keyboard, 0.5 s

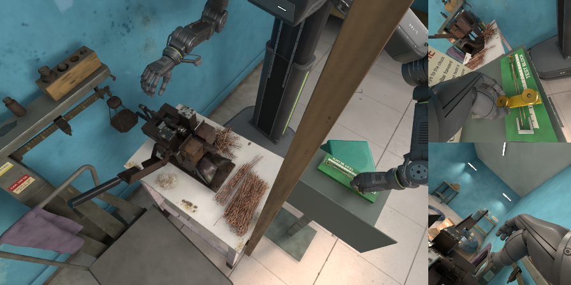R -199 639 556, -35 74 -57, -39 -67 -64, 35, tips 12 15 105, 18 63 106, 3 63 105, -10 64 102, -23 65 92. L 486 846 310, 10 100 -2, 97 -10 -24, 19, tips 13 -22 105, 20 -54 105, 5 -54 104, -8 -36 47, -18 -35 42. Base. Camera 925, -2 87 50, 100 2 0

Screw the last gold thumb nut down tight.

R> a1 f1 s1 L> a1 e1 z9 thumb 0 11 1 index 0 -8 1 middle 0 -6 1 ring 0 1 1
